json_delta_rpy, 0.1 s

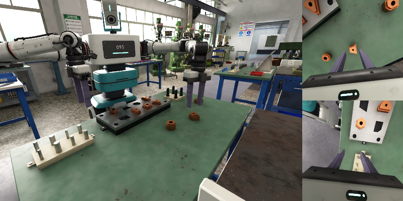R 310 -276 953, 0 0 -100, 99 17 0, 64. L 567 176 908, -1 -1 -100, 23 97 -1, 54. Base. Camera 966 -387 1184, -75 55 -36, 60 80 -2

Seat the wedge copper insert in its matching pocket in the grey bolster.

{"left": {"position": {"x": 0.4, "y": 0.3, "z": -8.1}}}
